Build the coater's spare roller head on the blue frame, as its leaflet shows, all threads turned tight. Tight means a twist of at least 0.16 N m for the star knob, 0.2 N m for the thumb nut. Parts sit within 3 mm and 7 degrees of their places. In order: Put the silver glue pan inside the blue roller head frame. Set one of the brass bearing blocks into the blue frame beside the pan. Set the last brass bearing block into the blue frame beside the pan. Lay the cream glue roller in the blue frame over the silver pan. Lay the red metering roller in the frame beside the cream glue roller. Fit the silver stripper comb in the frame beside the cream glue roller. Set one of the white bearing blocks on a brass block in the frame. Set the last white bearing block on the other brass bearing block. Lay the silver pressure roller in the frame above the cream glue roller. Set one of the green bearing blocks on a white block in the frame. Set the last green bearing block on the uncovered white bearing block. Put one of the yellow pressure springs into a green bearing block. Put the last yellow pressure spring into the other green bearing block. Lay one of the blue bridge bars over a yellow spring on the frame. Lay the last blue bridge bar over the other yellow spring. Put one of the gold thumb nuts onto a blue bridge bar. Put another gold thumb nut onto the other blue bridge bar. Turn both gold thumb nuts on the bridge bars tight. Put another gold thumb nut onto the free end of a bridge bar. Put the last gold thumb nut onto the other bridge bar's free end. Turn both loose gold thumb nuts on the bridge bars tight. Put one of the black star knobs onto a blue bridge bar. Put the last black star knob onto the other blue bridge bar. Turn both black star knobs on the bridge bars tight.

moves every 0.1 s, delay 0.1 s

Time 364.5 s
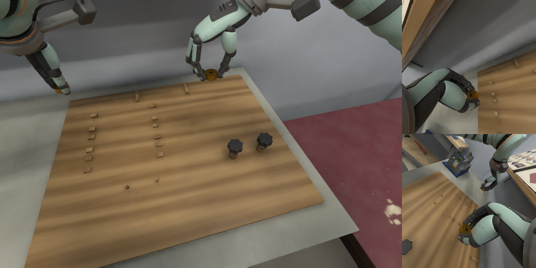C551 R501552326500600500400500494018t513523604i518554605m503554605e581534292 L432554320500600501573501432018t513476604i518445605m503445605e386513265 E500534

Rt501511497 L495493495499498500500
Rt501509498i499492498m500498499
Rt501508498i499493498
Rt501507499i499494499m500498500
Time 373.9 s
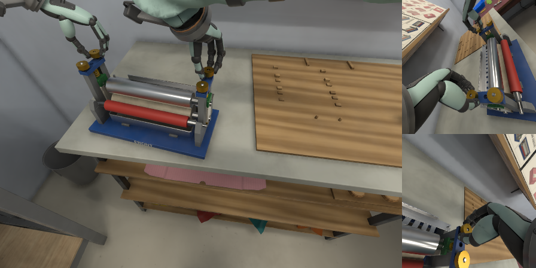C551 R500559339505600498568497573019t513524605i518554606m503556606e550506286 L433559357501600500404501471017t513475604i518446605m504445605e394534282 E500534

R501497497500517500500 L502499498500517500500t499491498i499506499m500504499
Rm500499500 Lt499494498i499504499m500503499
Rt500505499i499495498m500498499 L502499498500501501500t498495499i500502499m500502499
Rt500509498i499493498m500496499 L502499498t498497499i500501499m500501499
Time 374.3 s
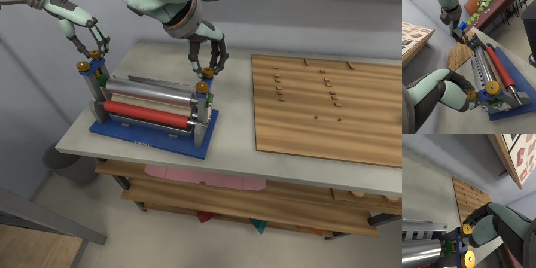C551 R500559339505600498582497557019t513523604i518554606m504556605e540505284 L433559357502600500400502492018t513476604i517446605m504446605e403537289 E500534

Rt500510498i499492498
Rt500507498i499494498m500497499 Lt499498499i500501500
R501497497500498500500t500502500i500498500m500499500 L501498498500498500500t500499500i500501500
R501498497499495500500t500499500i500501500m500501500 L501498498500494500500t500501500i500500501m500500501
R500497496499486499500t500498500i500502500m500502500 L502498498500485500500t500501500i500499500m500499500e488510495
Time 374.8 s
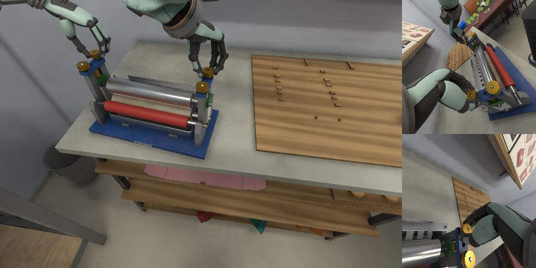C551 R500559339505600499582497558018t513524604i518554606m504555605e541505284 L433559357501600500400501491019t513477604i518445605m504445605e404537289 E500534

R500497497499475500500t500497500i500502500m500503500 L502497498500475500500t500502500i500498500m500498500
R501497497499462500500t500497500i500502500m500503500 L501496498500463501500t500502500i500497500m500497500
R501496497500453500500t500497500i500503500m500504500 L501496498500454501500t500504500i500495500m500495500
R501496497500450500500i500503499e552532514 L502496498501450500500i500495500
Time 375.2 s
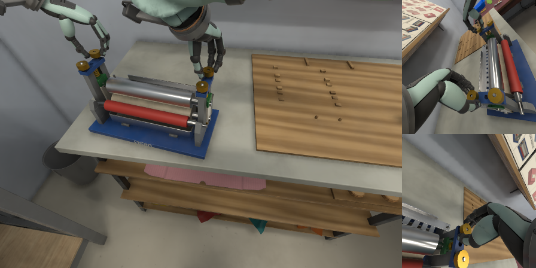C551 R500559338506600499555497583024t513521604i518557606m504558606e552506286 L433558357500600499411500455023t513479605i518443605m504443605e394539282 E500534

R501497498500449500500e550538512 L502497499501449499500i500497500
R502498499499448501500i500502500 L502498500500449499500
R502499499499449501500t500499500 L502497500500449499500
R502499499500449500500t500498500 L501498500500448500500
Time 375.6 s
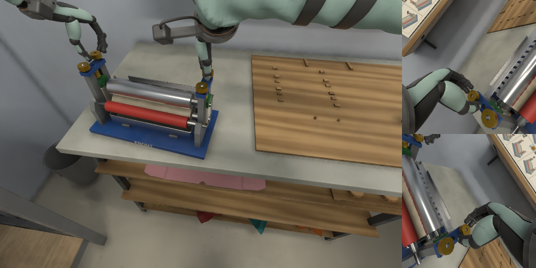C551 R499558338505600504480497598028t513520604i518560605m504561606e574521291 L433559358500600500467500406030t513482605i518439605m504439605e386533276 E500534

R502499499500449500500 L500498500500448500500
R502500499499448501500 L500498499500448500500
R502501499499448501500 L501499499500448500500
R501501499499449500500 L501500500500449501500
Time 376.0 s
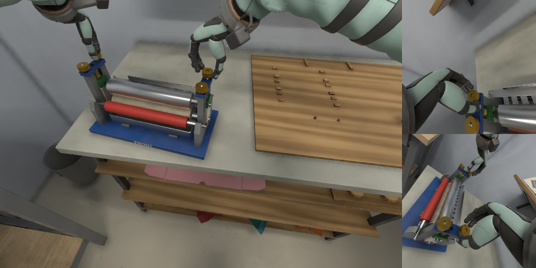C551 R499558338501600506417498555030t513518604i518561606m504561606e582535292 L433559358501600500544500410031t513482605i518439605m504439605e394525280 E500534

R501501499500450500500 L500500500500450501500
R500500499500458501500 L500499499500458501500e545483514
R500500499500469500500 L500498498500468501500
R500499498501483500500 L500496497500483500500
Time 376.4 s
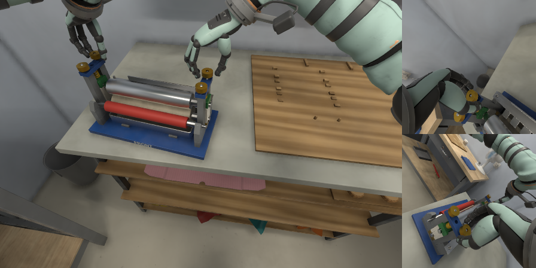C551 R500559338496600504401497486030t513518604i518561606m504561606e573542295 L433560358500600501592501462031t513482605i518439605m504439605e411517286 E500534

L500498497500495500500
hold
hold
hold
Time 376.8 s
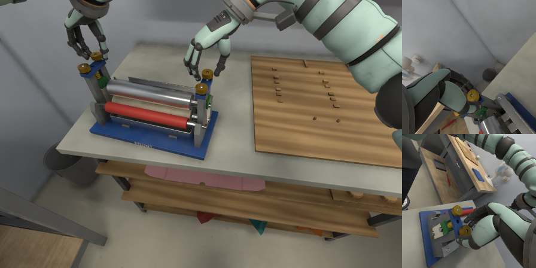C551 R500560338495600504404497471030t513518604i518561606m504561606e570543296 L432560358499600501597501477031t513482605i518439605m504439605e416516288 E500534

hold
Rt500505501i499493500m500494500 L501498499500501500500t500494500i500506500m500505500
R501498498500502500500t500510501 L501498499500502500500i500510500m500510500
R501498498500505500500i500493499 L500499498500505500500i500505500m500505500
R500498499500510500500t500500499i500494500m500494500 L500499498500510500500t500495500i500501500
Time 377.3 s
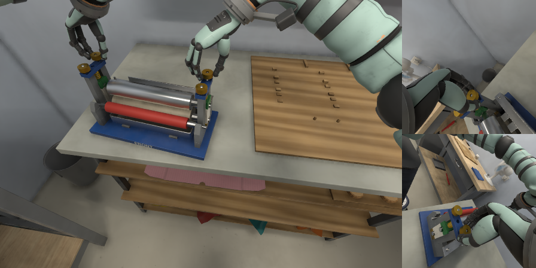C551 R500560338496600504404497474021t513522605i518555606m504556606e570543296 L433560358499600501597501474021t513478605i518444606m504444606e416516288 E500534

R499499498500519500500t500504498i500496499m500498499 L501499498500519500500t499500500i500502500m500501500
R499499498500529500500t501510497i499494498m500497499 L501499498500528500500t500496499i500506499m500503499
R500498499500539500500t502516496i499492497m500497498 L501498498500538500500t500491497i499510497m500506498
R500498499500546500500t502516496 L501498498500546499500t501487496i499511496m500507497
